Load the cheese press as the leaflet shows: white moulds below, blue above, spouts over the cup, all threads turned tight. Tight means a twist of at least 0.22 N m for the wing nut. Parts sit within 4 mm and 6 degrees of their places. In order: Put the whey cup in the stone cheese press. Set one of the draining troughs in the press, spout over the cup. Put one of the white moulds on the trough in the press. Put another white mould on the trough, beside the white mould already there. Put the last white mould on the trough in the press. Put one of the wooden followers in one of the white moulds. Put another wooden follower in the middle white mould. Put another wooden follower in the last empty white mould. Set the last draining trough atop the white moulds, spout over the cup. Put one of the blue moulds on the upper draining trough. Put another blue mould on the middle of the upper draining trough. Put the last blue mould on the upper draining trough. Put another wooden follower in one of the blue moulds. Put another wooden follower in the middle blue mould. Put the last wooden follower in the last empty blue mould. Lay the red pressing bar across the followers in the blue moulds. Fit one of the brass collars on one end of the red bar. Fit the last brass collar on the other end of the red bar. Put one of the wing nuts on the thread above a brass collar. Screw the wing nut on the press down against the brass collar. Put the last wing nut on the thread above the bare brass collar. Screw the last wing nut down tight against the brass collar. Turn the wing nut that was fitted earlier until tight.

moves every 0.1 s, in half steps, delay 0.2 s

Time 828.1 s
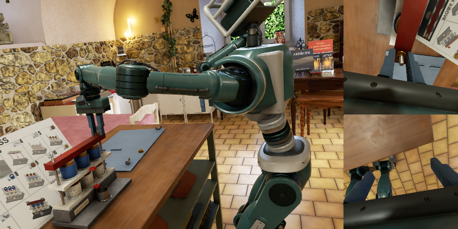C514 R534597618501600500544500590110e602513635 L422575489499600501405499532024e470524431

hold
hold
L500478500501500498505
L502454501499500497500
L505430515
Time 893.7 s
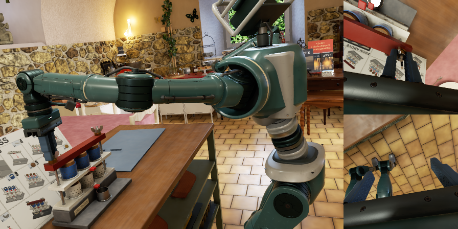C514 R553597607501600499554500584110e622513615 L404572435500600500483500401016e474528409

L500500500500564500500
L500500500500564500500
L500500500500564500500
L500500500500564500500
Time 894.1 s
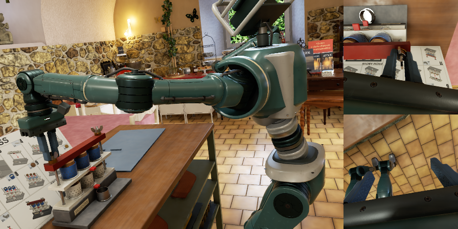C514 R553597607501600499554500584110e622513615 L404572435500600500441500419016e473528409

L500500500500564500500
L500500500500564500500
L500500500500564500500
L500500500500564500500
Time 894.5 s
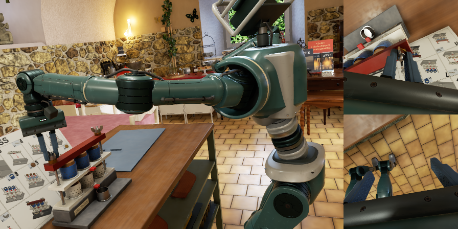C514 R553597607501600499554500584110e622513615 L404572435500600500414500449016e473529409

L500500500500564500500e503496499
L500500500500564500500
L500500500500564500500
L500500500500564500500
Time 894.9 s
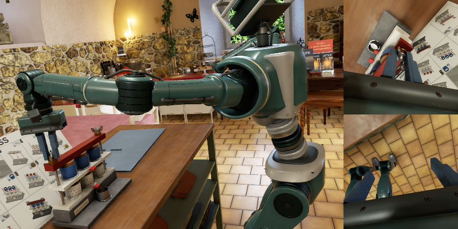C514 R553597607501600499554500584110e622513615 L404572435500600500400500498016e473529409

L500500500500564500500
L500500500500564500500
L498500499500564500500
L498500499500566500500
